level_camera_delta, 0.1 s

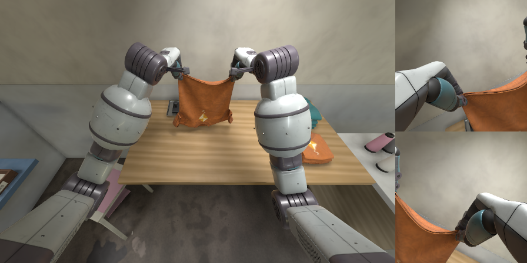R 149 319 603, -13 87 47, -3 -47 88, 0, tips 20 46 154, 29 63 155, 7 60 155. L -78 319 604, 14 88 46, -2 47 -88, 0, tips 25 -53 153, 25 -69 156, 6 -58 153. Base. Head 0 48. Camera 672, 0 74 67, 100 0 0

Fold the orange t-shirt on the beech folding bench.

R499497506500500500500t505532487i499478491m500491495 L500497506500500500500t499472488i504524491m500506497
